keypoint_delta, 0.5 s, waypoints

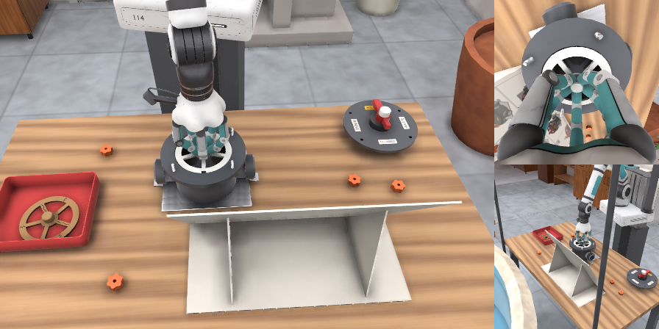R -90 611 569, -1 100 0, 91 0 41, 16, tips 0 -16 146, 16 -6 146, 10 13 146, -9 13 146, -15 -5 146. Camera 724, 1 76 65, 100 -1 0

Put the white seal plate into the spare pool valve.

R499512500516501506488501493t500516491i479507486m488480485r513484487l521506486
